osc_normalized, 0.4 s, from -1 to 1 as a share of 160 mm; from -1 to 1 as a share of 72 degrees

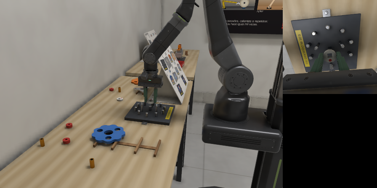R 425 5 72, 0 0 -100, 100 1 0, 35. Base. Camera 184 1013 494, 26 -90 -35, -96 -27 0

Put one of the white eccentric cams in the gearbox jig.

[-0.001, 0.000, -0.057, 0.000, 0.000, 0.004, 0.58, 0.000, 0.000, 0.000]
